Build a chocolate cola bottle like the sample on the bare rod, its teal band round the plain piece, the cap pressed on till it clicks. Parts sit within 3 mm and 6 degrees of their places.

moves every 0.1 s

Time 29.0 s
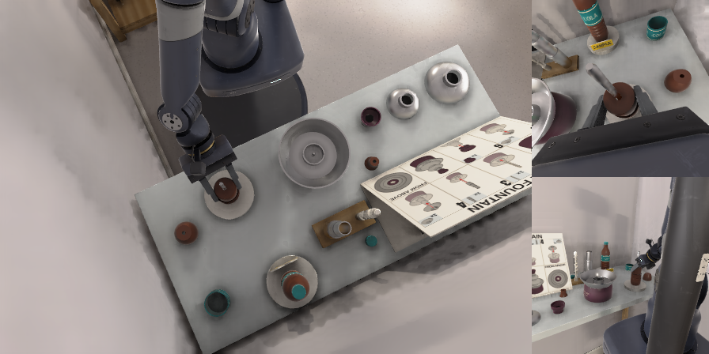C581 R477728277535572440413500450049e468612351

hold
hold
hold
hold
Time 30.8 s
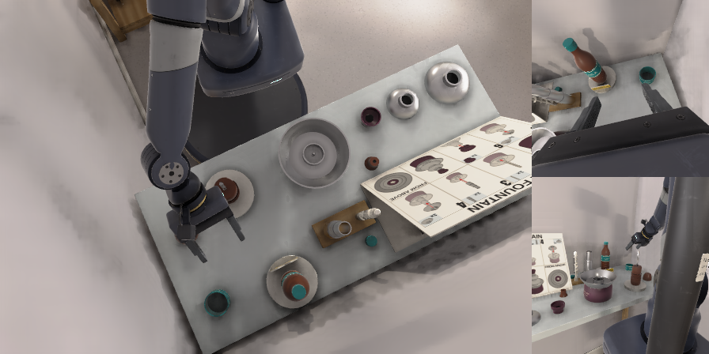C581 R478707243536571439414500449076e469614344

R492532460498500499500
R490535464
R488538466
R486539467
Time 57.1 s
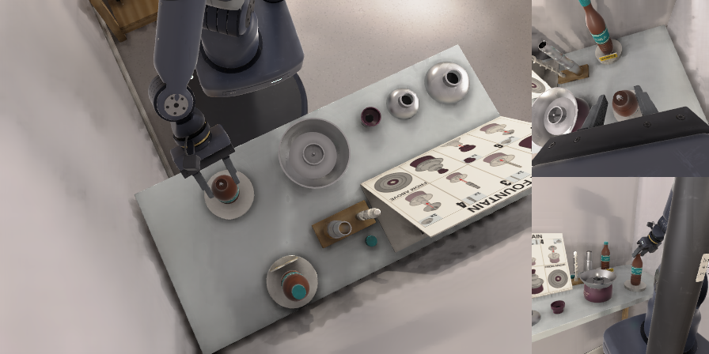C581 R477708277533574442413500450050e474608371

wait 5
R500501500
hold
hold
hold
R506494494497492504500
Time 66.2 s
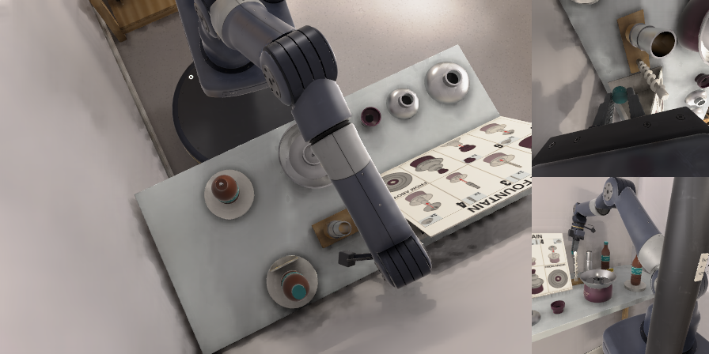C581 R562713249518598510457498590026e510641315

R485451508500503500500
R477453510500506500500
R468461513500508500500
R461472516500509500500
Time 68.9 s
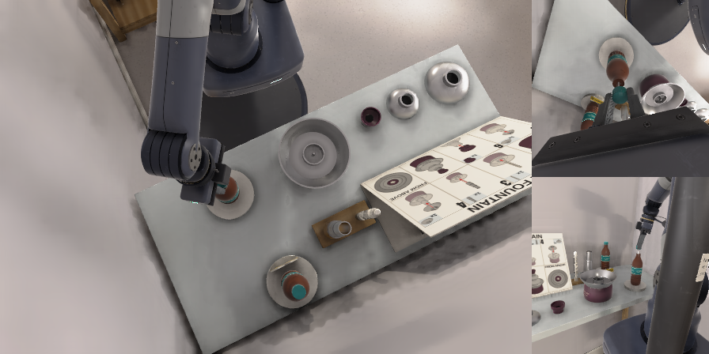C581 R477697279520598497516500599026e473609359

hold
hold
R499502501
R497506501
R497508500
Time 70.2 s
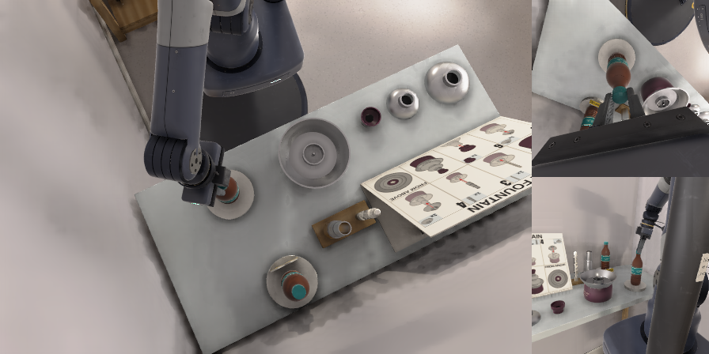C581 R476703279521598497516500599026e473610356

R499509501
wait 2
R499507501
R499505501
R499503501
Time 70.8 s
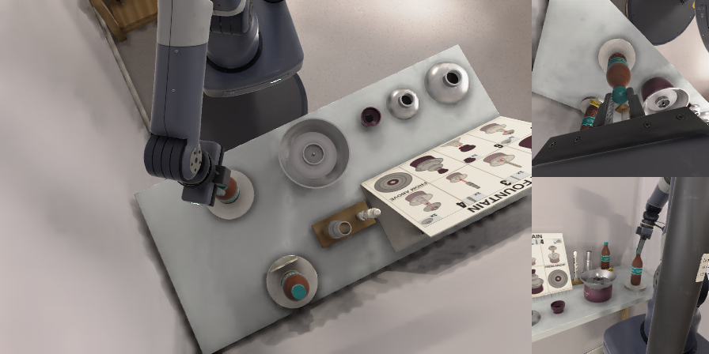C581 R476703279521598496516500599026e473610356

R499501501
R499499501
R499497501
hold
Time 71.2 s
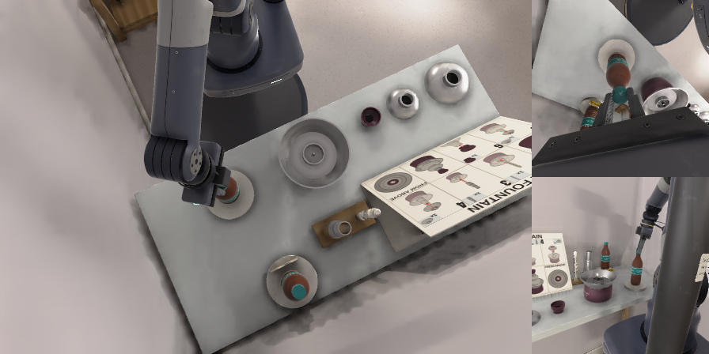C581 R476703279521598497516499599026e473610356

hold
R499497501499500501530
hold
R499497501500500500500
hold
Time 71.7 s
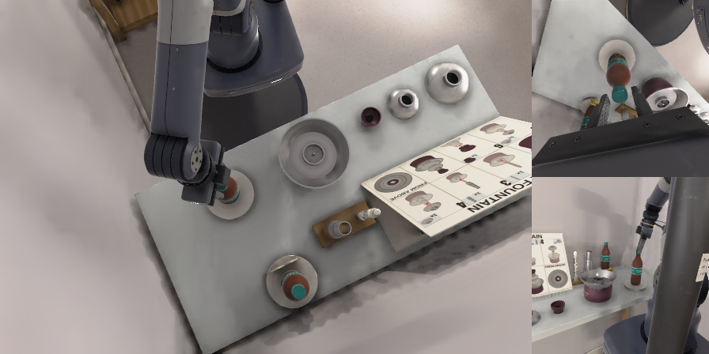C581 R476702279520598497516500599045e473610357

hold
hold
R499494500
R497484501
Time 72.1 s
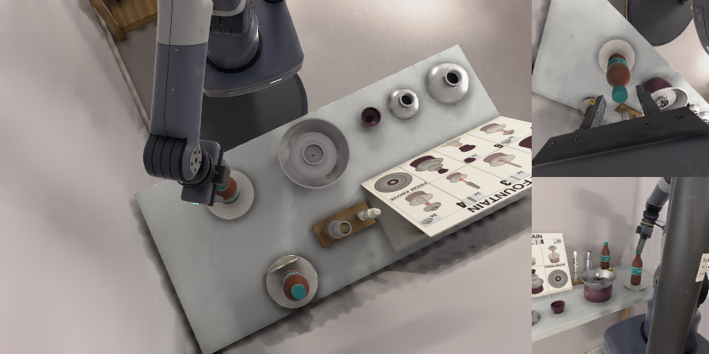C581 R476701279520598497516500599056e473610357

R494473502
R492465502
R492461501
R492461501
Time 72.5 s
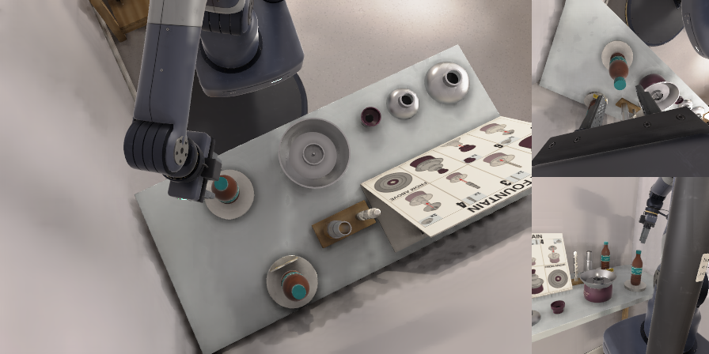C581 R473687280520598497516500599056e473609362

R493466502
R494475502
R496485501
hold
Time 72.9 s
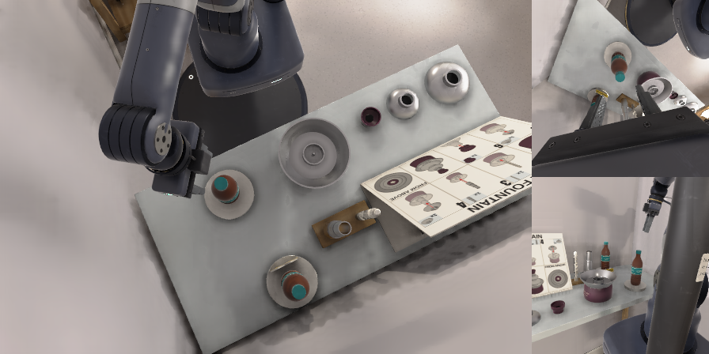C581 R471676280520598497516500599056e473609364

R500499500
hold
hold
hold
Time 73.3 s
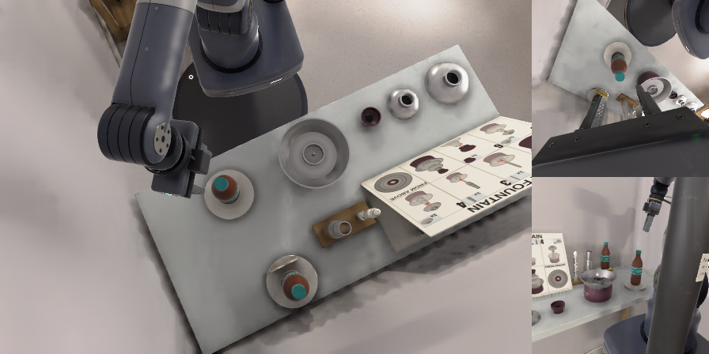C581 R471675280520598497516500599056e473609364

hold
hold
hold
hold
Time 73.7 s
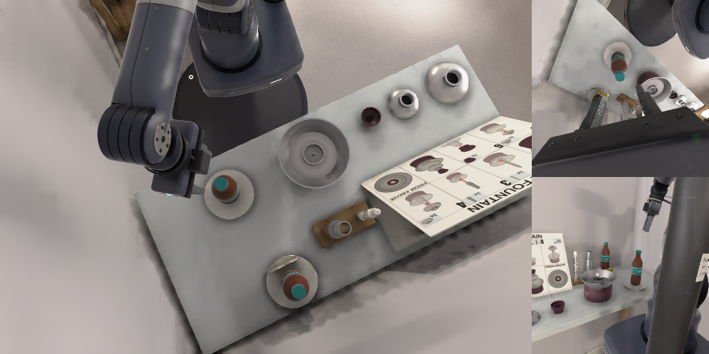C581 R471675280520598497516500599056e473609364

done
